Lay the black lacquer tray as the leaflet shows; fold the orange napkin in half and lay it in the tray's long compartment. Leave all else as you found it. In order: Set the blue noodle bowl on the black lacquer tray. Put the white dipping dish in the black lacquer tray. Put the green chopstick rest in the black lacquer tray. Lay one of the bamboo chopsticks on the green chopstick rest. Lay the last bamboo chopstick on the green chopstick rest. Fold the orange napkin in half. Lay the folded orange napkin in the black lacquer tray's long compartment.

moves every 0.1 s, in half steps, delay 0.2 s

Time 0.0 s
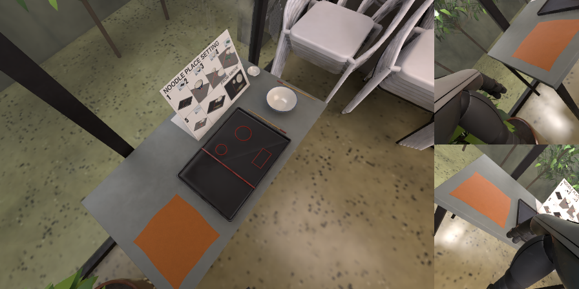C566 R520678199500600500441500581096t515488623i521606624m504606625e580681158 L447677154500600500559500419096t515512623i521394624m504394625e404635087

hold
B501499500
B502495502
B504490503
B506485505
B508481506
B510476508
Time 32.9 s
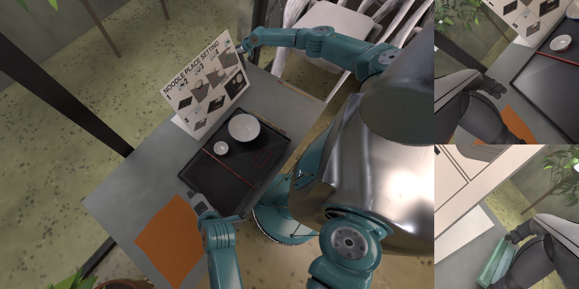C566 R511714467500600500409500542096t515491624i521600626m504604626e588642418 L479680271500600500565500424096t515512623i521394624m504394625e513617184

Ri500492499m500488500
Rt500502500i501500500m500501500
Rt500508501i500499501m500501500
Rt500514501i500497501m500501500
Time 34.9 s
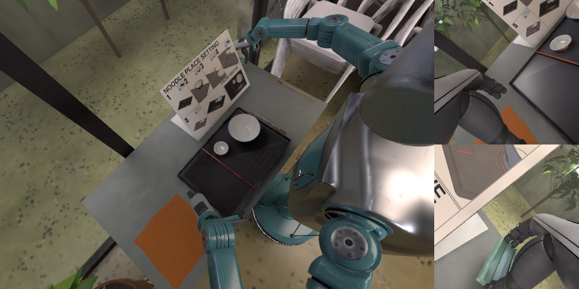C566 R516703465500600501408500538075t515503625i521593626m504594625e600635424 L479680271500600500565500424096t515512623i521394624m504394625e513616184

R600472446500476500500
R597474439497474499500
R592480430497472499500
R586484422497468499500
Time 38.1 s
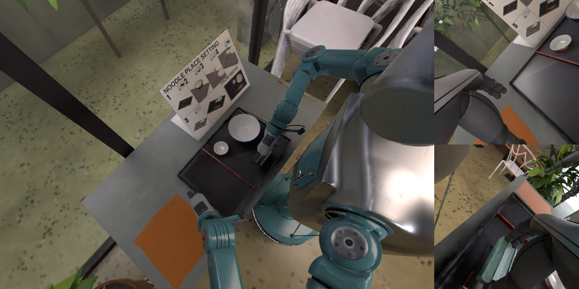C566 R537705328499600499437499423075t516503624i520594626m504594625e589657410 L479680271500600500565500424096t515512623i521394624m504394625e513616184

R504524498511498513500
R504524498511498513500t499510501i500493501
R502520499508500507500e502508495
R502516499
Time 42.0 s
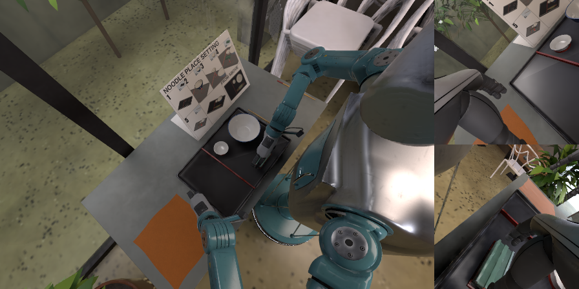C566 R537710328500600500437500422090t515494625i521599626m504599625e589658409 L479680271500600500565500424096t515512623i521394624m504394625e513616184

R506504508
R505500506
R504500504
hold
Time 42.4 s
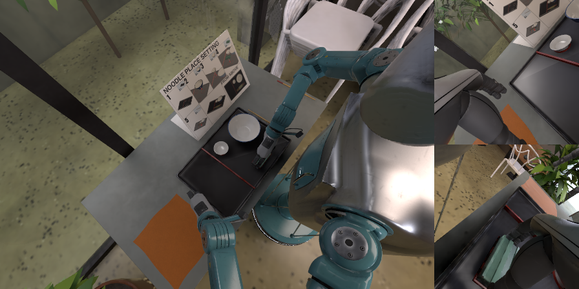C566 R538712329500600500437500422090t515494625i521599626m504599625e591659409 L479680271500600500565500424096t515512623i521394624m504394625e513616184

hold
R496498497
R496494496
R496484496
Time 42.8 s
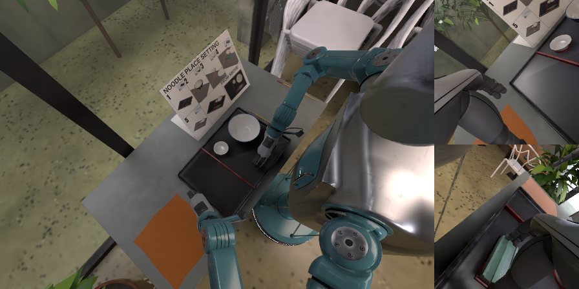C566 R538712329500600500437500422090t515494625i521600626m504599625e591659409 L479680271500600500565500424096t515512623i521394624m504394625e513616184

R498470496
R499452498
R500442500e482474513
R498448501
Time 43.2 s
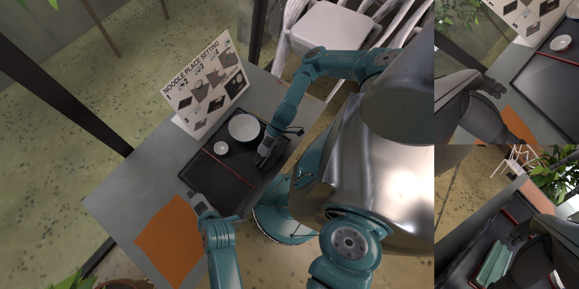C566 R538708328500600501437500422090t515494625i521599626m504599625e590658409 L479680271500600500565500424096t515512623i521394624m504394625e513616184

R499462498499500498500
R499480498
R500494500
hold
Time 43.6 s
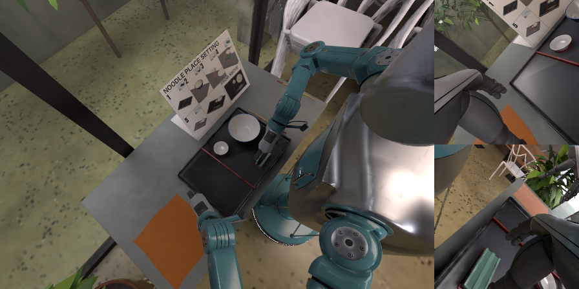C566 R537698328500600500437500422090t515494625i521600626m504599625e586653411 L479680271500600500565500424096t515512623i521394624m504394625e513616184

hold
R497494513500508500500t500505500i501495500m500494500
R493486530502518499500t500510500i501490500m500489500
R488478553502532499500t500511500i500490500m500488500
R485470570503544496500t500510500i500490500m500488500
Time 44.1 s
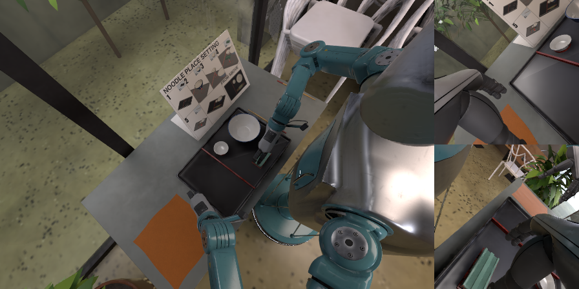C566 R537697329500600500435500424087t515495625i521598626m504598625e587653412 L479680271500600500565500424096t515512623i521394624m504394625e513616184

R484468580503550496500t500510500i500489500m500488500
R480470586503554496500t500510500i500490500m500488500
R480476586502556495500t500509500i500490500m500495500
R481482583502558495500t500507500i500495500m500496500
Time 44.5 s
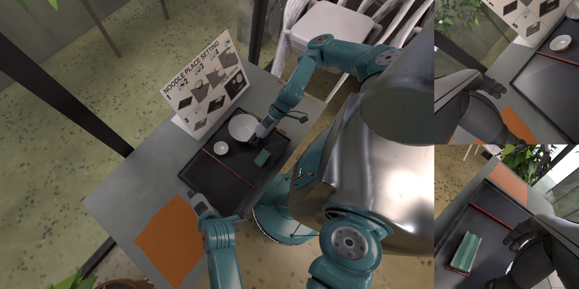C566 R534691343502600501416503446060t515508625i521584626m504583625e593649417 L479680271500600500565500424096t515512623i521394624m504394625e513616184

R482490580502558495500t500502500i500496500
R481498579502556495500t500499500m500499500
R481506579502556495500t500503499i500496499m500498499e507492505
R482516580502556495500t500502500i500500499m500499500e506494504
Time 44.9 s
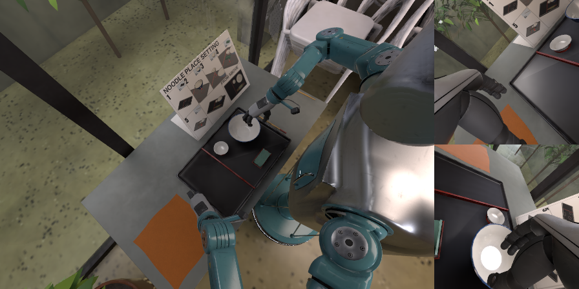C566 R530687361507600500401507486043t515517625i521575626m504575625e599645420 L479680271500600500565500424096t515512623i521394624m504394625e513616184

R483526582500556496500t500502500
R484534584500556496500i500502500
R485540583500552496500
R486542576499546498500
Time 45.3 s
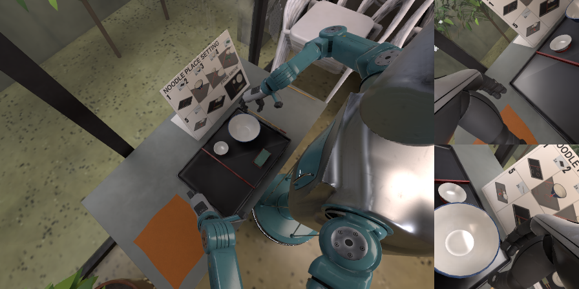C566 R526690379510599496405511528040t515519625i521574625m504574625e601644421 L479680271500600500565500424096t515512623i521394624m504394625e513616184

R490534556499534498500
R494522537501522497500
R495510518502512499500
R498504505
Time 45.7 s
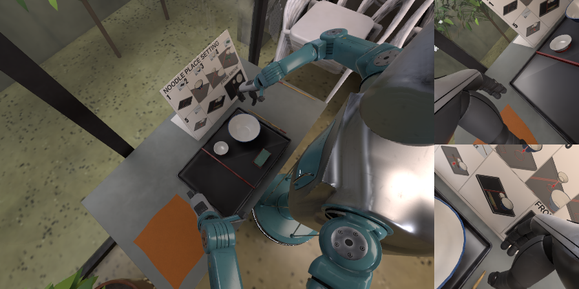C566 R523698394511599491420514558040t515519625i521575625m504574625e602646420 L479680271500600500565500424096t515512623i521394624m504394625e513616184

hold
hold
B499500500
B492502500
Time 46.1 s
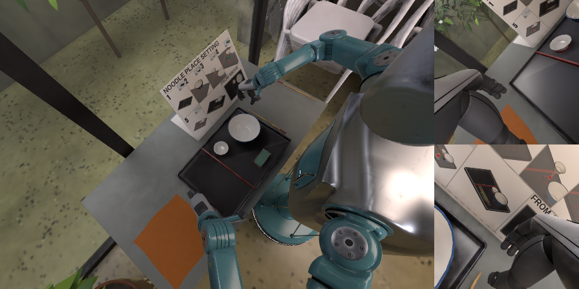C566 R523700397511599491423514563040t515519625i521575625m504574625e602647419 L479680271500600500565500424096t515512623i521394624m504394625e513616184

R500498500 B478505500
B464508500
B453511500
B448512500
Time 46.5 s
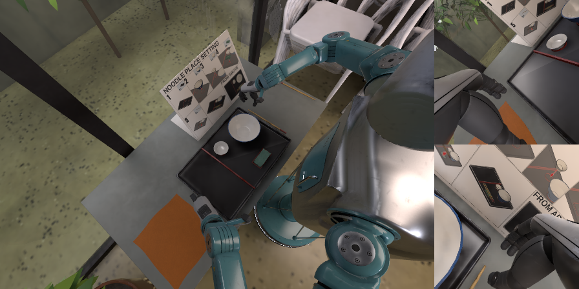C566 R527700393511599491423514562040t515519625i521575625m504574625e605647417 L483680268500600500565500424096t515512623i521394624m504394625e516617181

B448512500
B454511500
B464508499
B479505499
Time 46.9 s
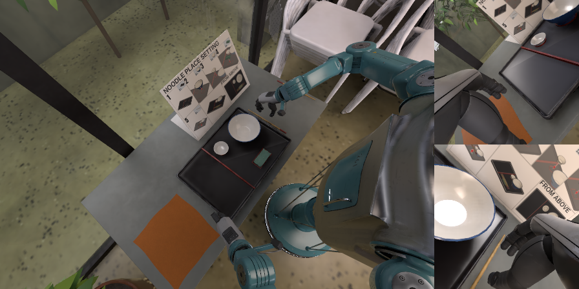C566 R545700377511599492423514562040t515519625i521575625m504574625e622647402 L502680252500600500565500424096t515512623i521394624m504394625e534616167

hold
hold
hold
hold
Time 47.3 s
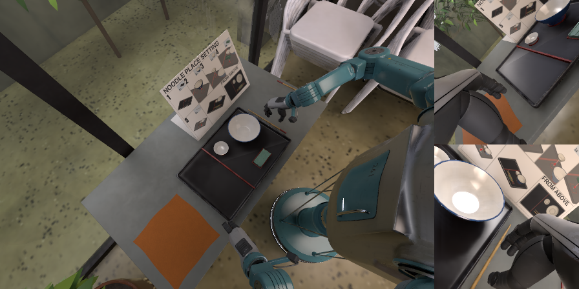C566 R552700372511599492423514563040t515519625i521575625m504574625e631647395 L508680247500600500565500424096t515512623i521394624m504394625e542616159

hold
hold
hold
hold
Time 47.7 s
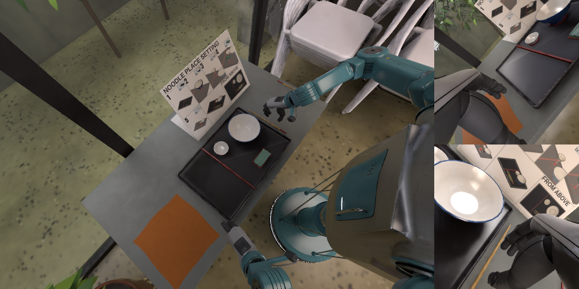C566 R551700373511599492423514563040t515519625i521575625m504574625e631647395 L507680247500600500565500424096t515512623i521394624m504394625e541616160

R500514500
R500528500
R500540500
R503546501
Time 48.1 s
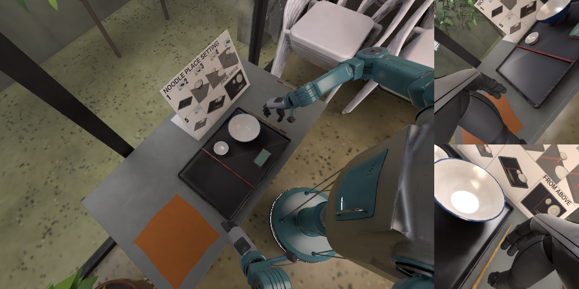C566 R551702373511599492423514563040t515519625i521575625m504574625e631647395 L507680247500600500565500424096t515512623i521394624m504394625e542616160

R503544501
R500536500
R499526498
R501520502
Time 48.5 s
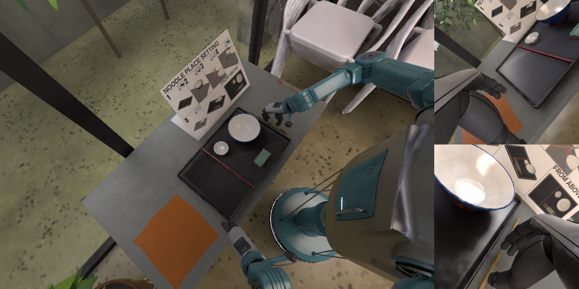C566 R552711373511599492423514563040t515519625i521575625m504574625e632651393 L507680247500600500565500424096t515512623i521394624m504394625e542616160

R506510508
R512502514
R520502522
R521502525
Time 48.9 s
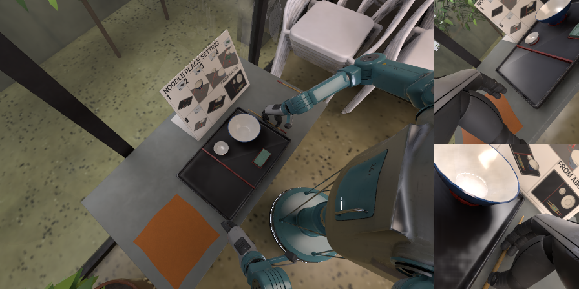C566 R552714374511599492423514562040t515519625i521574625m504574625e632652393 L507680247500600500565500424096t515512623i521394624m504394625e542616160

R523500529i500500501
R522500527
R520502523
R516500519
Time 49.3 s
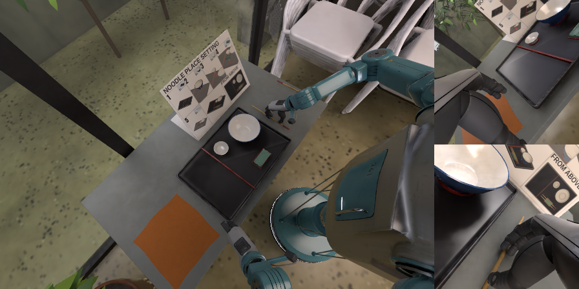C566 R557714379511599492423514562040t515519625i521574625m504574625e637649395 L507680247500600500565500424096t515512623i521394624m504394625e542616160

R507488510m500501500
R502472504
R500452500
R500440500e500470513
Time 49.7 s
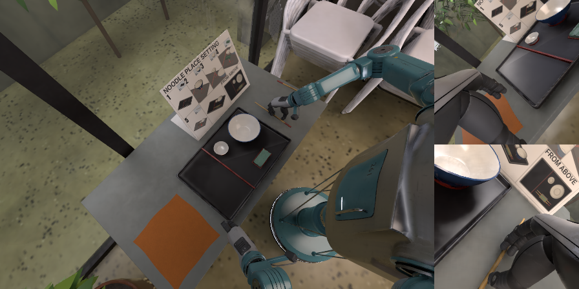C566 R559712382511599492423514563040t515519625i521574626m504574625e641647396 L507680247500600500565500424096t515512623i521394624m504394625e542616160

R500448500
R500462500
R500480500
hold
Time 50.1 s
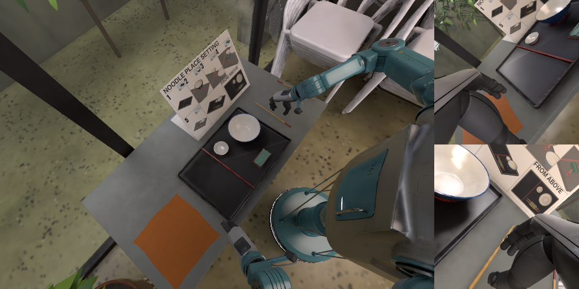C566 R559701382511599492423513563040t515519625i521574626m504575625e641642398 L507680247500600500565500424096t515512623i521394624m504394625e542616160

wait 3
Rt500499500i499502500m500499500
Rt500493501i499509501m500491497
Rt500483501i497520501m501477480
Rt500474499i495523499m502471460
Rt501480499i495521497m502480455
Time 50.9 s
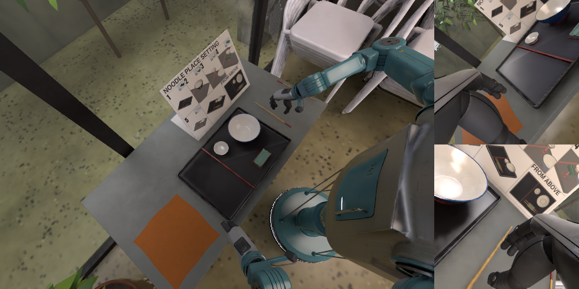C566 R559700382511599492423514563042t515517625i521577626m504572625e641641399 L507680247500600500565500424096t515512623i521394624m504394625e542616160

Rt501487498m501492471
Rt500493498i499506498m500498490
Rm500500497
hold
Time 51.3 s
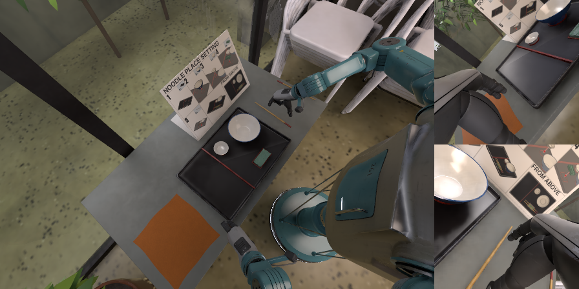C566 R559700382511599492423514563066t515492624i515603624m506544578e641641399 L507680247500600500565500424096t515512623i521394624m504394625e542616160

hold
Rt500499500m500500499
hold
hold
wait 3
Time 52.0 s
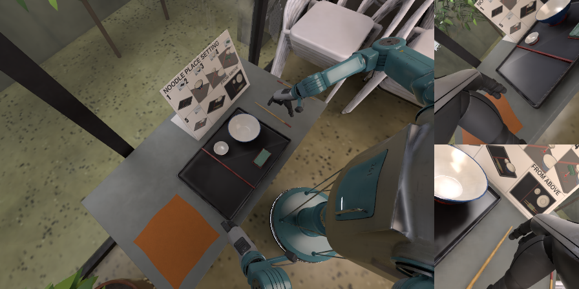C566 R559700382511599492423514563072t515488623i515605624m506543574e641641399 L507680247500600500565500424096t515512623i521394624m504394625e542616160

R501500502500498500500t500501500i500498501
R506500508500490500500t500506502i500488502
R513502518501478502500t500511501i500483498
R524504530502464504500t500514501
R532506538502452504500t500512498i500490490
R537508542500448504500t500509493i501490484
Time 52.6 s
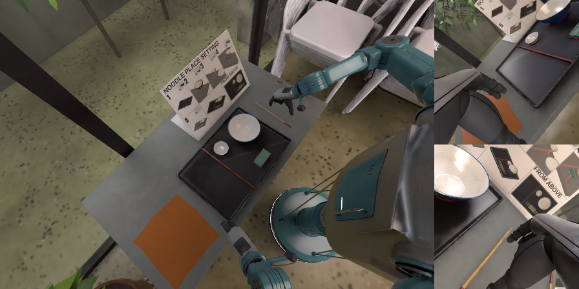C566 R561700384511599493418513556060t515493624i515593625m506543574e644639399 L507680247500600500565500424096t515512623i521394624m504394625e542616160

R537506544500446504500t500510487i501489487
R538506546500446504500t500510484i501490492
R537506547500446504500t501510488i501490498
R537506547500446504500t501512494i501489500
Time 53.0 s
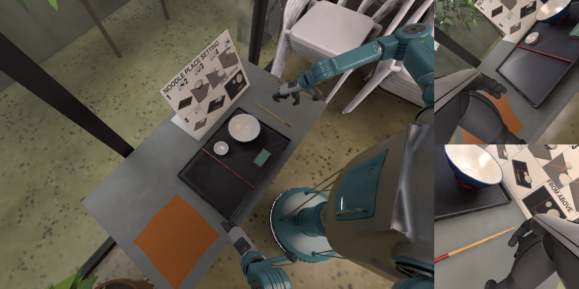C566 R568701393510599498403510522037t516509618i516578609m506543574e656630401 L507680247500600500565500424096t515512623i521394624m504394625e542616160

R537504547500446504500t501511498i500495500
R536504545500444504500t501511499i500495500
R536506545498444505500
R536508545498444505500t501505500
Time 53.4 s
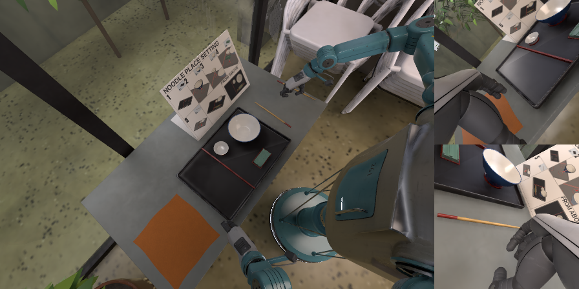C566 R576703404507600501402507482017t517522607i517567608m506543574e661625400 L507680247500600500565500424096t515512623i521394624m504394625e542616160

R535506543498444505500t499496500
R535506543497446504500t500498499i501495498m500500498
R534506541497448504500t500501500i500499500m500501500
R528504533497458504500t500501500i500499500
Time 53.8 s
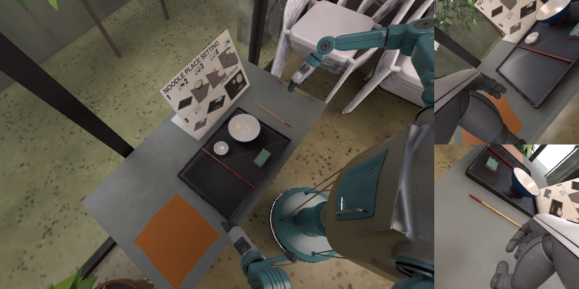C566 R583704414502600502417503445009t517529606i518564608m506543574e659627400 L507680247500600500565500424096t515512623i521394624m504394625e542616160

R520502522498470501500t500503499i500498499m500500499
R510502511500484500500t500501500i500500501m500500501
Rt500502500i500498500m500499500
R501500502i500501501m500500501
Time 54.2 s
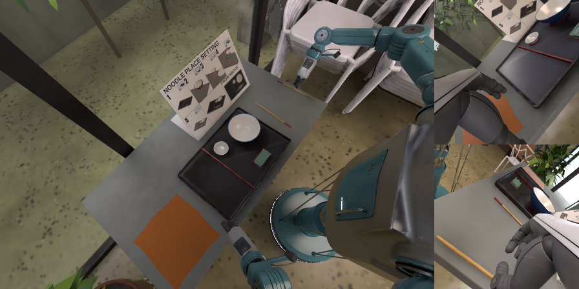C566 R589705421499600500438499422009t517529606i518562607m506544573e653632401 L507680247500600500565500424096t515512623i521394624m504394625e542616160

Ri500501500m500500501
R500502500
R500512500
R500524500501500497500
R500538500
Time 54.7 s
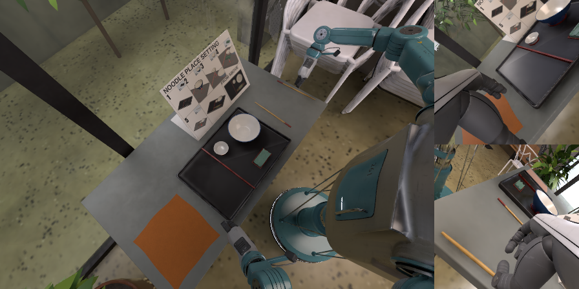C566 R590705421499600500440499420007t517531606i518563608m506543574e652632401 L507680247500600500565500424096t515512623i521394624m504394625e542616160

R500546500
R501544502e481516498
R500536500
R498530501
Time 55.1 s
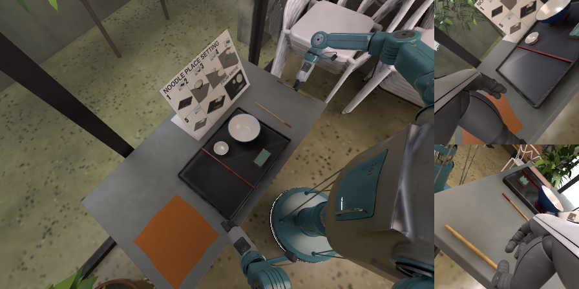C566 R590712421501600500440500420007t517531606i518563608m506543574e649636400 L507680247500600500565500424096t515512623i521394624m504394625e542616160

R500526500
R502516499
hold
R500500500
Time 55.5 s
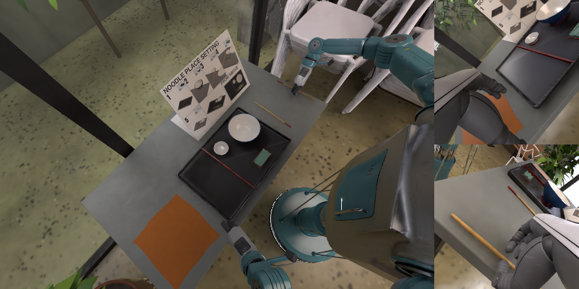C566 R590719422500600500440500420007t517531606i518563608m506543574e645639399 L507680247500600500565500424096t515512623i521394624m504394625e542617160

Rt500502500i500497500
Rt500504500i500495500
Rt500504500
Rt500503500i500495500
Rt500502500i500495500
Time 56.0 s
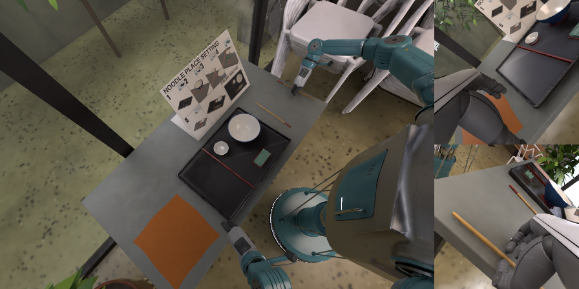C566 R590720421500600500440500420004t517533606i518561608m506543574e645640399 L507680247500600500565500424096t515512623i521394624m504394625e542617160

Rt500502500i500495500
Ri501495500
Rt500498500i500499500
Rt501501498i501497497m500500499
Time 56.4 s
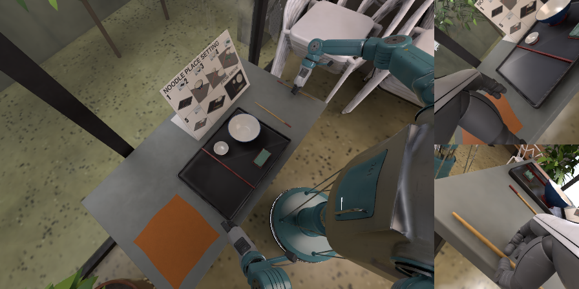C566 R590720421500600500440500420000t517536606i519556608m506543574e645640399 L507680247500600500565500424096t515512623i521394624m504394625e542617160

Rt501502498m500500498
R500500500t501504498i501496498m500500497
R500492500t500504499m500500497
R500486500i500496499m500500497
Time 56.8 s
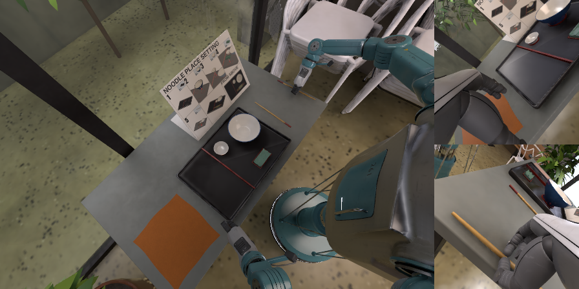C566 R590720422501600500440501420000t518536605i519554607m506543573e645640399 L507680247500600500565500424096t515512623i521394624m504394625e542617160

R500482500t500505498i500495498
R500480500t501506498i501494497m500500498
R500470500t501507497i501493496
R497464499m500501498
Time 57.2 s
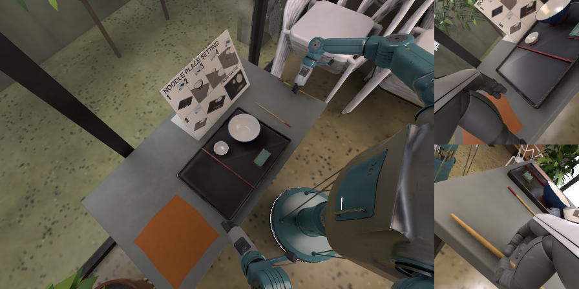C566 R590717421501600500440501420000t517536606i519554608m506543570e647638399 L507680247500600500565500424096t515512623i521394624m504394625e542617160

R500464500t501508496i502492495
R500472500
R500486500t501509496i502491495m500500499
R500496500t501510495i501491494m500500498
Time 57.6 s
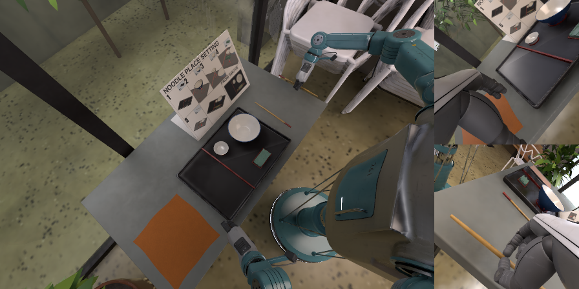C566 R590710421500600500440501420000t518536606i519553608m506544568e650635400 L507680247500600500565500424096t515512623i521394624m504394625e542617160

hold
Rt501511494i500490493
R499500498
R494498487500506500500t502512494i503489493m500500499
